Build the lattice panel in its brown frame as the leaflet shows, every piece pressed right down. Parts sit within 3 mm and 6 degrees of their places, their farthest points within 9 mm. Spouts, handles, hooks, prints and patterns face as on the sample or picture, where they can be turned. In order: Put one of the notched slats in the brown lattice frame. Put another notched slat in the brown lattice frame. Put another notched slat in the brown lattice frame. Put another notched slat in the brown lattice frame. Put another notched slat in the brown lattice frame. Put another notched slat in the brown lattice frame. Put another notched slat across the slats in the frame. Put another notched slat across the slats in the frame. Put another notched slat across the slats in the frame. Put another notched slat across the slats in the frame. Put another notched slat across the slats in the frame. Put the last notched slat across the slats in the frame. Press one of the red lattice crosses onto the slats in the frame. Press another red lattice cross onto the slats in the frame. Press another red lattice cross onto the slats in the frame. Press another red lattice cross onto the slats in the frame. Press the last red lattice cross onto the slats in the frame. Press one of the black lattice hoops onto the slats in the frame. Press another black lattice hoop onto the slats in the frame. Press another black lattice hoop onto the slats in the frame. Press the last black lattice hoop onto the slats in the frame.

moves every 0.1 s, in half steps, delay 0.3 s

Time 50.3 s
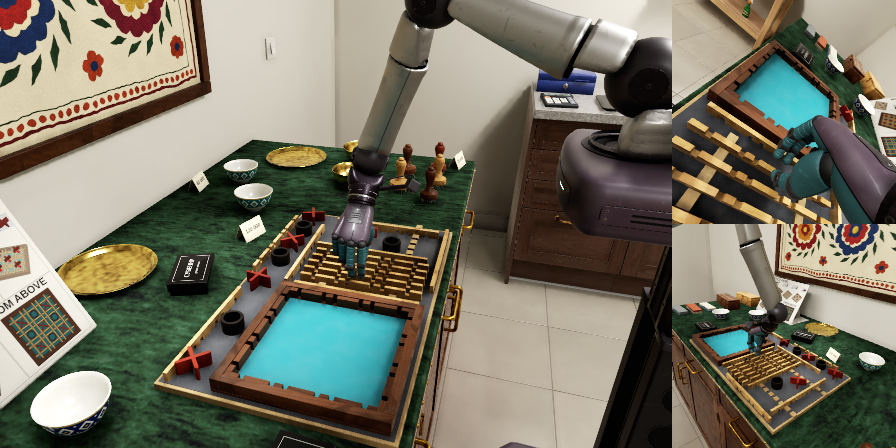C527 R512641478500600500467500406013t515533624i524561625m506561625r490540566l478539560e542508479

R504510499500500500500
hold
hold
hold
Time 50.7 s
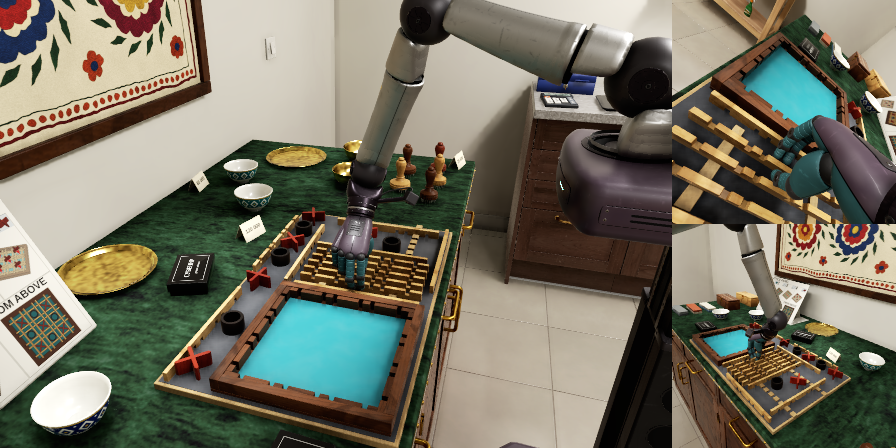C527 R512648478500600500468500405013t515533624i524561625m506561625r490540566l478539560e541515480

hold
Rt500505500i500496500m500495500
hold
Rt500505500i500496500m500495500
Rt500503500i500496500
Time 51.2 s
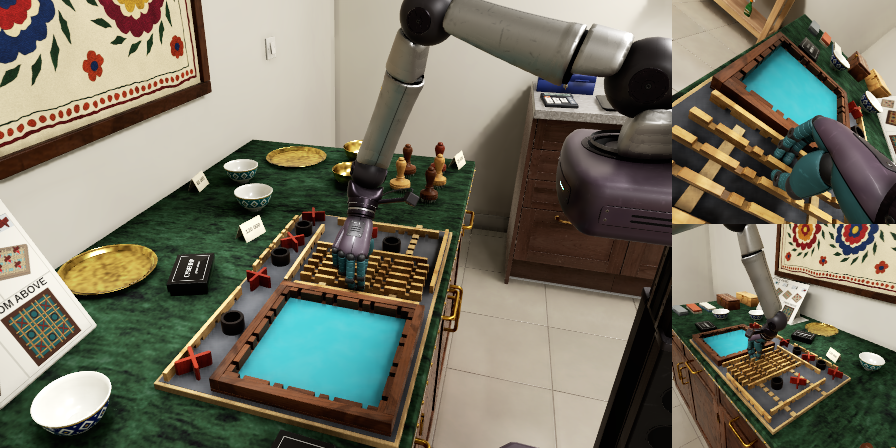C527 R512648478500600500468500405013t515533624i524561625m506561625r490540566l478539560e541515480

Rt500500499i500495500m500500499
Rt500506498i499499499m500497498
Rt501513496i499497498m500494497r500501498l501501498
Rt502519493i498494497m500492497r500500497
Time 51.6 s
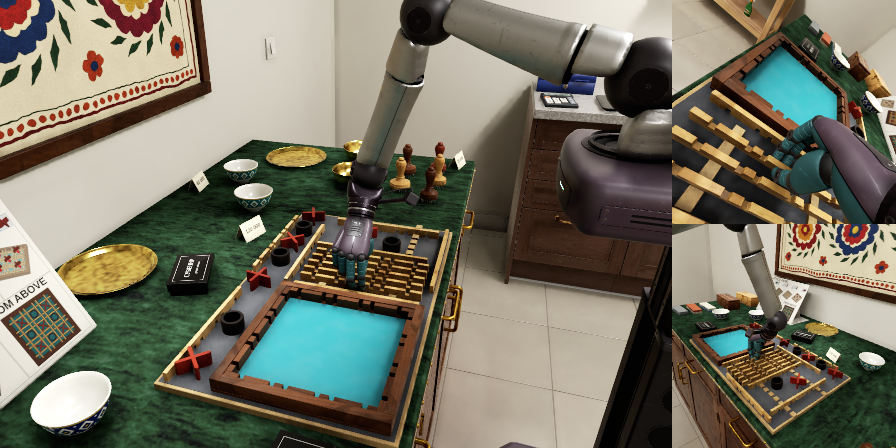C527 R512648478500600500468500405006t515536625i524557625m506557626r490540566l478539560e541515480

R501496502m500491496r500500497l501500497
R501486502i498492497m499491496r500500497l501500497
R501470502r500500497
R502446499r500500497l500500498
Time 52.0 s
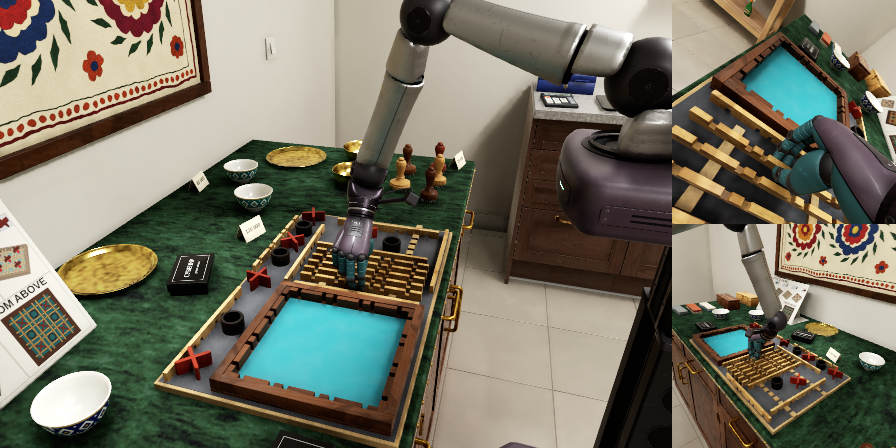C527 R512648478500600500468500405003t515538624i524557625m506556625r490540564l479540558e541515480

R503428497500502500500t502516494r500500497l500500498
R504424482500510500500e520428486
R508432465500520500500r500501497l500501498e523428487
R509452450498532501500
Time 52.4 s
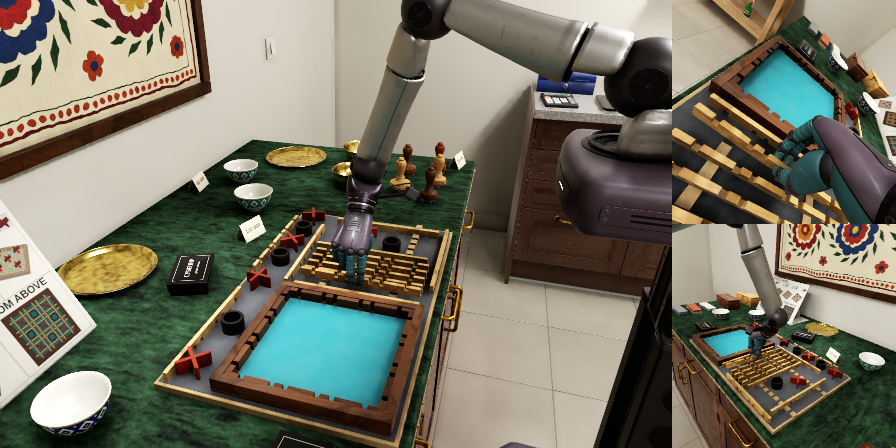C527 R512644478500600500468500405003t515538624i523557625m506556625r490540561l479540555e541512479

R510470445498540501500
R509486443500546500500t501516494i499492497r500501499l500501498
R510492445500548500500
R510494445501548502500
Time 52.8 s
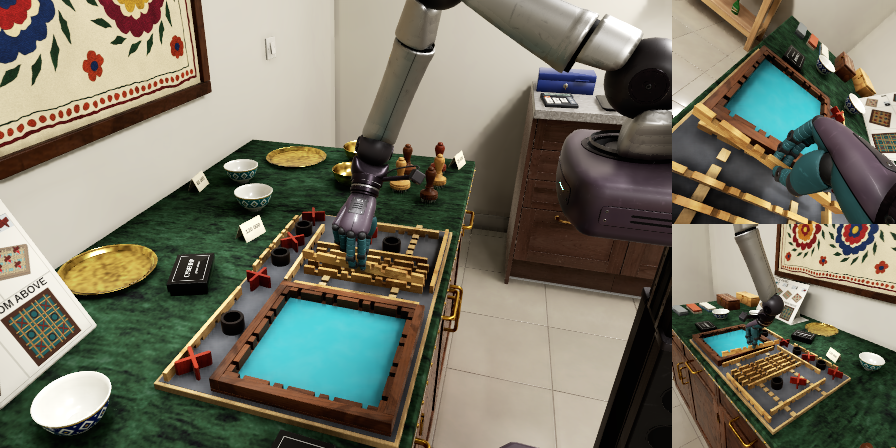C527 R513632473500600500459500409003t515538624i523557625m506556625r490540558l479540553e545499476

R510496445501546502500r499501499
R510498447500546500500
R511500445500546500500
R511500445500548500500
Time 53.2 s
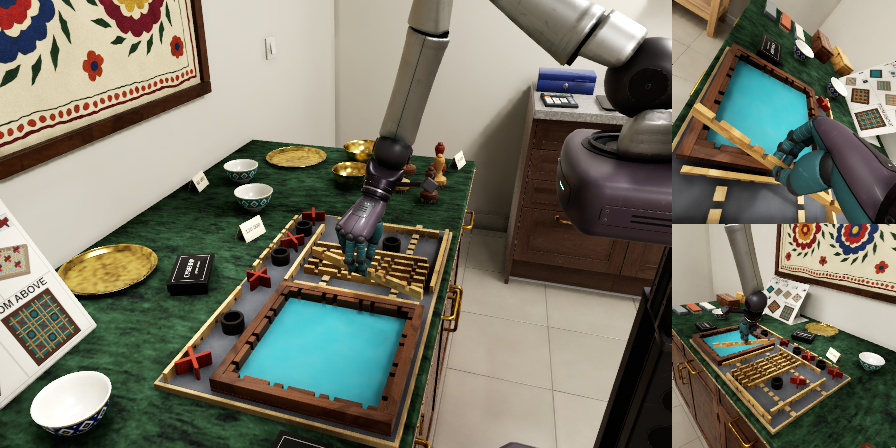C527 R514631464499600500436500423003t515538624i523556625m506556625r490541557l478541551e548494477

R511498445500548500500
R510498445500548500500
R510498447502548499500
R510500447503548501500
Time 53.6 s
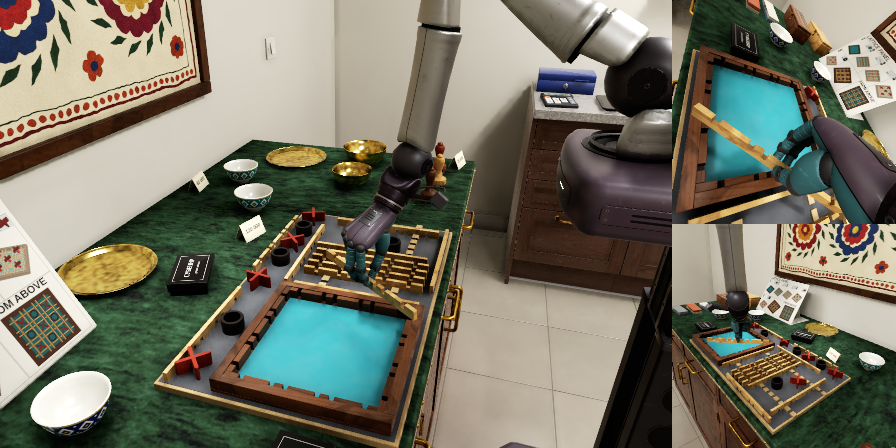C527 R515630455499600500418499443003t515538624i523556625m506556625r490542556l478542551e549492477

R508500448503548501500
R508500448503548501500
R509500450502548499500
R511500449502550499500
